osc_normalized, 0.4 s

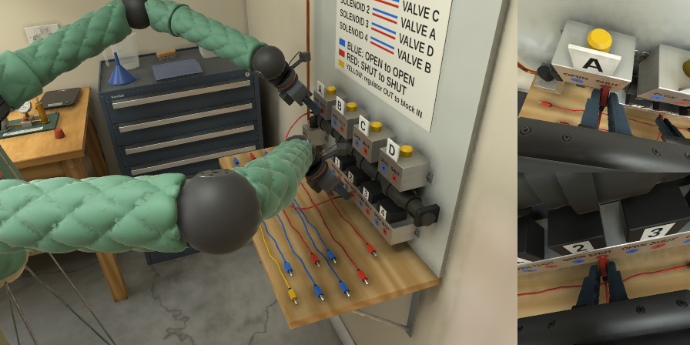R 967 -78 68, 64 1 -77, 2 -100 1, 13. L 971 133 233, 64 0 -77, 0 -100 0, 13. Base. Camera 519 -927 757, 20 82 -54, 96 -29 -7

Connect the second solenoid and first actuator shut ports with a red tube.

[0.028, -0.003, -0.002, 0.009, -0.001, -0.002, 1.00, 0.030, -0.001, 0.004, 0.000, 0.000, 0.000, 1.00, -0.002, -0.001, 0.000]
